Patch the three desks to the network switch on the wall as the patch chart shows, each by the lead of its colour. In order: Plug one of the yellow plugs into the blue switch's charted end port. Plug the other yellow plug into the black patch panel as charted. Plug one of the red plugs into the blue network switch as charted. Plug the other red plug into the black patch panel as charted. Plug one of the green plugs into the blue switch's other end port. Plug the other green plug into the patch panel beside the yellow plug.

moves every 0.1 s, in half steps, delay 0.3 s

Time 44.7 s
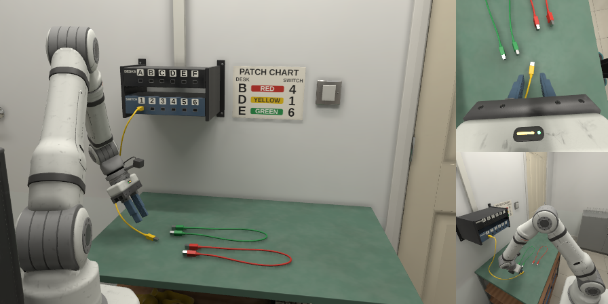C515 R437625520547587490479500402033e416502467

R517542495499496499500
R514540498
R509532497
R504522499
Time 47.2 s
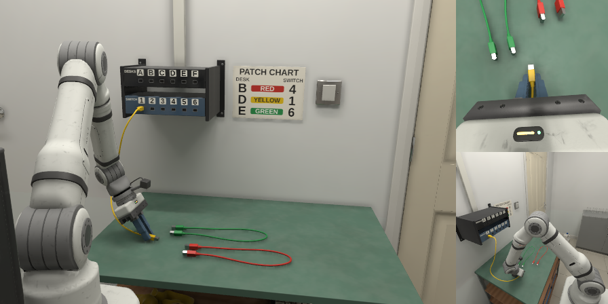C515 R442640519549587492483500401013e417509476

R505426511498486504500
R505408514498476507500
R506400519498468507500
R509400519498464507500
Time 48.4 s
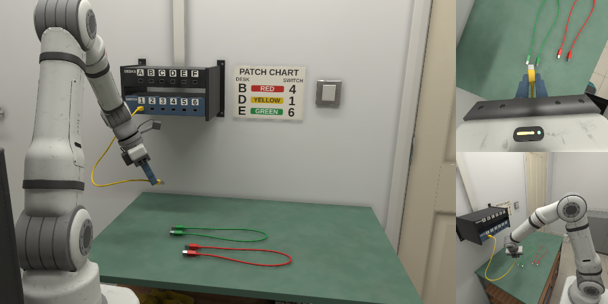C515 R446593527539591516539499408013e423488441

R511394517509460497500
R509394519509460497500
R508400520507460499500
R508404520507462499500
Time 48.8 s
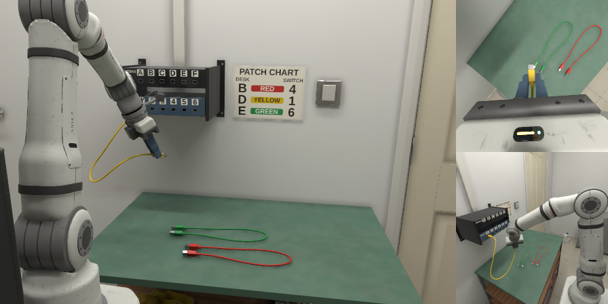C515 R448572531533589531564503423013e424485427

R508410520509462497500
R506414521509460495500
R506418521509460495500
R508422526510462493500
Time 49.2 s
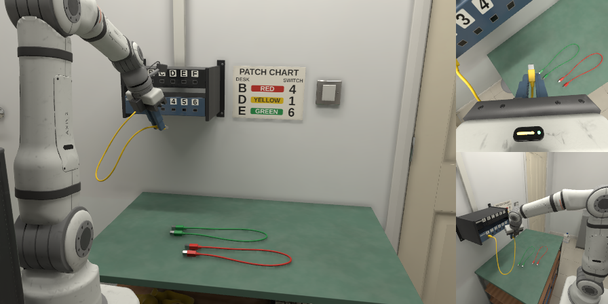C515 R450554534526587542580505440013e424484420

R507424531512464492500
R509428536513466491500
R508438544510470490500
R511450550509476492500
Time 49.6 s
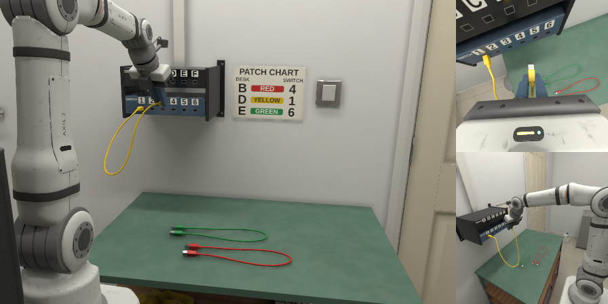C515 R451536540515582555594504467013e425483416

R508470550506484495500
R506486541
R503494524503498500500
hold
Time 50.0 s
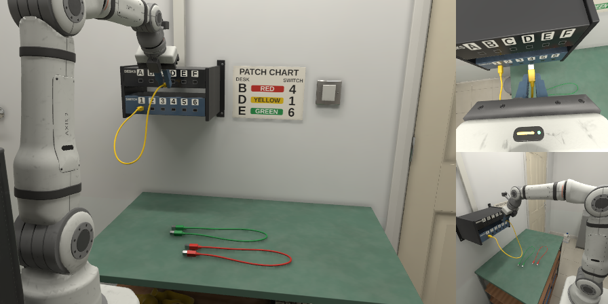C515 R453525549510578562599500484013e426484422

hold
hold
hold
hold
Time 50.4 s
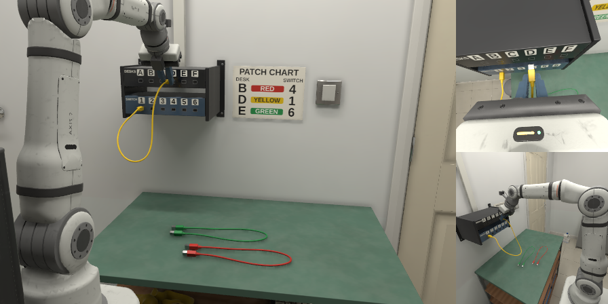C515 R454525552509577563599501485013e427484425

hold
hold
hold
hold
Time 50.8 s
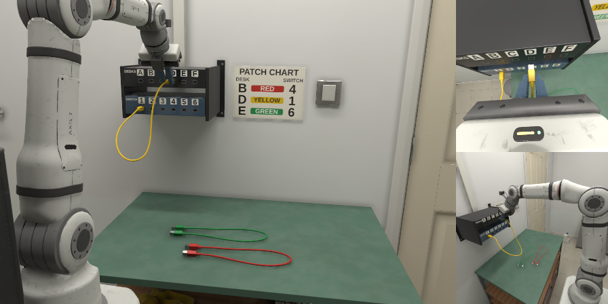C515 R454525552509577563599500485013e427484425

hold
R504502510501500499500
R506504519504498499500
R506504521
R504502516
R502500511
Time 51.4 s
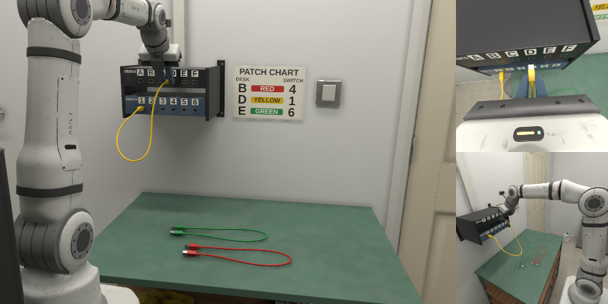C515 R454525553509577563599500485013e427485426

R502500511
R501502513
R501502513
R501502513
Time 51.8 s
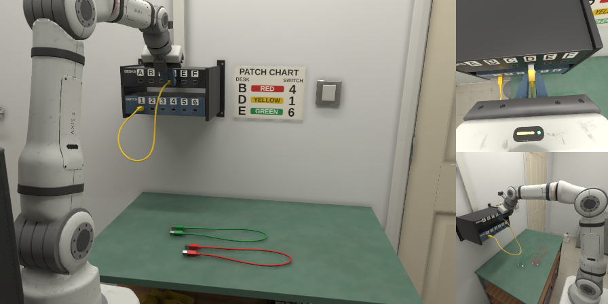C515 R455526556509576564599500486013e428485428

hold
hold
hold
hold
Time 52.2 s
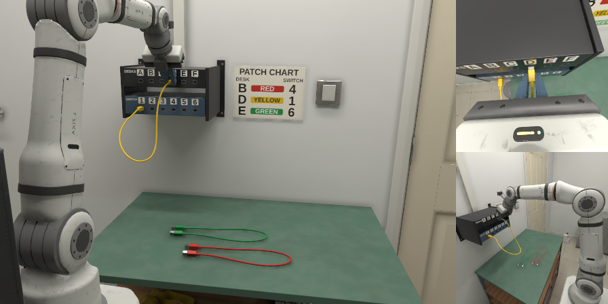C515 R455525558509576564599500486013e428485430

hold
R501502513503500500500
R502502520504500499500
R503502524506500497500
R505504528
R505504531
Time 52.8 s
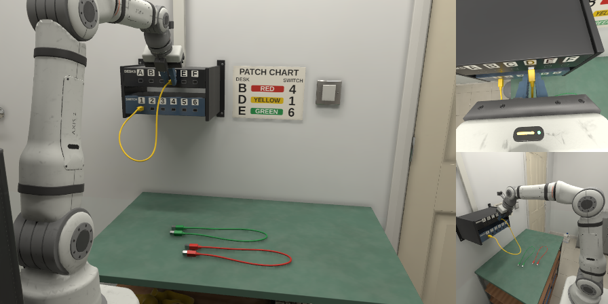C515 R455525558509576564599500486013e428485430

R503504530
hold
hold
R501504516503500500500
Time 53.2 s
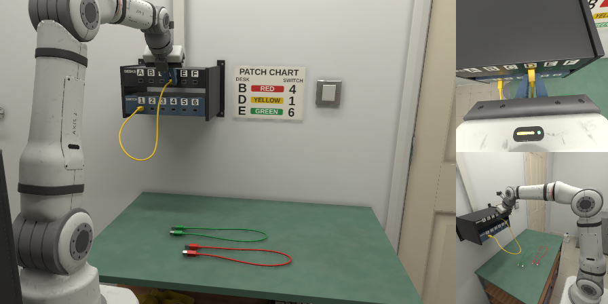C515 R455525559509576564599500486013e429486432

R501502507499500501500
R500502503
R499502499
R500502497500500500500
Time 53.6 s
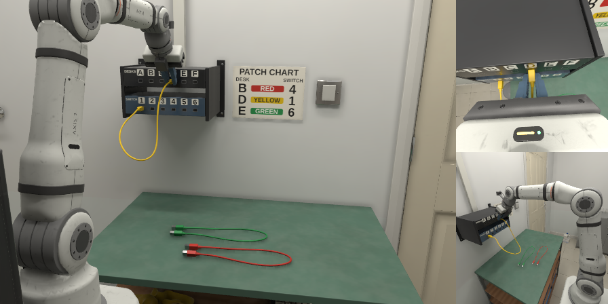C515 R455525559509576564599500486013e429486432

R499502496
hold
hold
R500502497
R500502500497500500513
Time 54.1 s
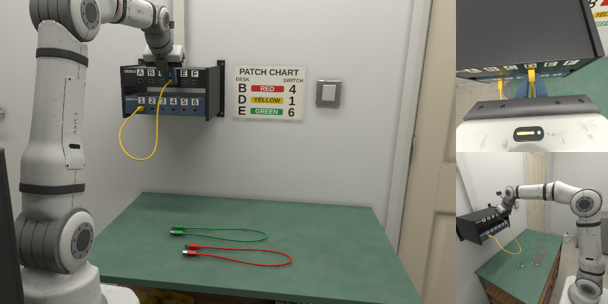C515 R455525559509576564599500486013e428486431

hold
hold
hold
R499498499
R499490493
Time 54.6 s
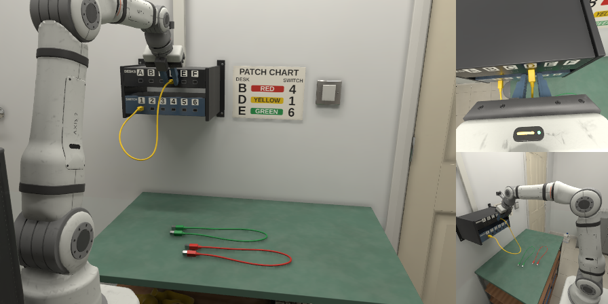C515 R455526559509577563599500486026e429486432

R498482483
R498470463500498500500
R499468443499494499500
R505482424493486496500
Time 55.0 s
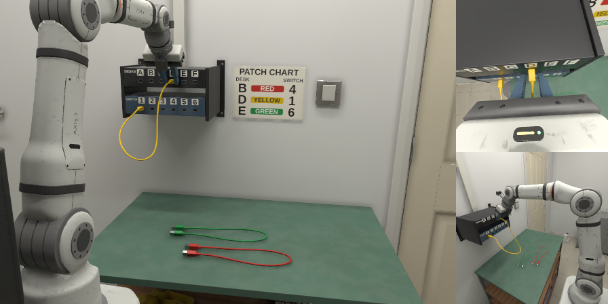C515 R455524558509577563599500486026e428485430

R513504414486474494500
R518532423485466495500
R522550436485464495500
R523564448486462497500
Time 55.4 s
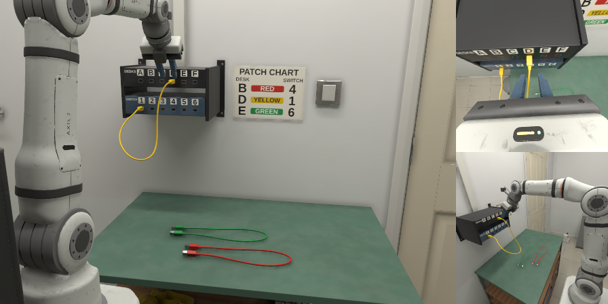C515 R455520546507579561600497493026e427484423

R521570455489462497504
R523580460489460500500
R524586461489460500500
R525594463490460501500
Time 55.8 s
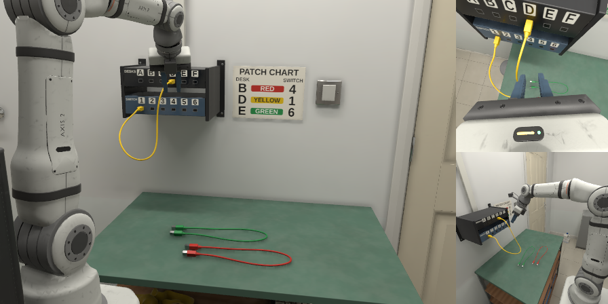C515 R460532532493585553597495522026e427483417

R524600464493460501500
R525604465493460501500
R526606470493460501500
R526604473493460501500
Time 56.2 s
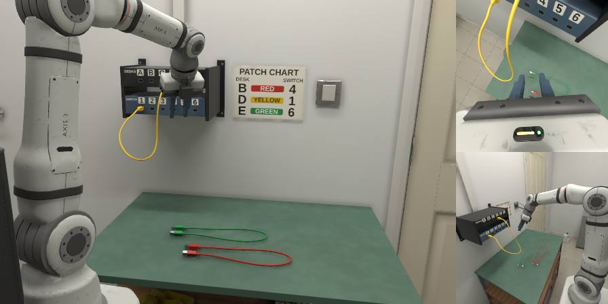C515 R466551525479588543587497549030e430484421

R528602474496460501500
R526598473496460501500
R525596474497458500500
R523592475499458501500
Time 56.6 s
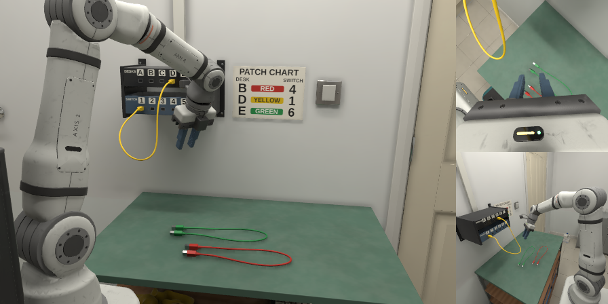C515 R471573519467589532570500571030e439487430

R522592474500460503500
R521592472501460504500
R518592472503460503500
R514594474504462504500
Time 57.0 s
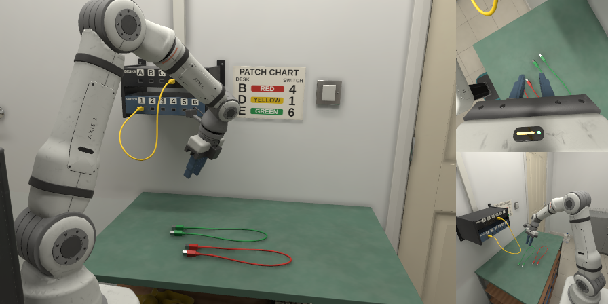C515 R476592514459589520547502588030e449492441

R511594473504464504500
R506586478504470504500
R502574482503476503500
R498560486503486503500
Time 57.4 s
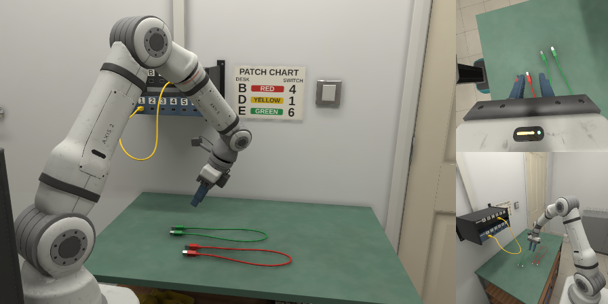C515 R479611508452587510522501598030e460500450

R497544491501492501500
R497524497
hold
hold
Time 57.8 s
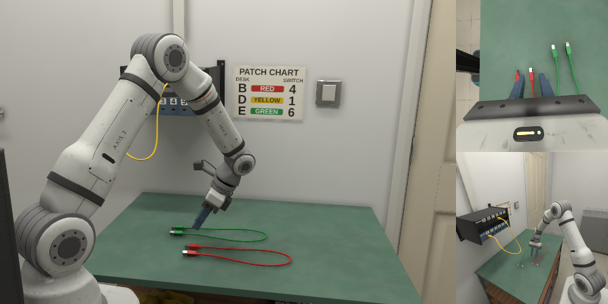C515 R479624505449586505510500600030e466506456

hold
R501518499
R501538499500498500500
R501552499
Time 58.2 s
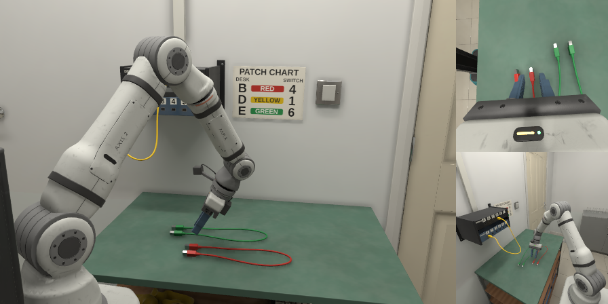C515 R479626505449586505509500600030e467506456

R500548500499496501500
R496536498
R497524500
R497512500
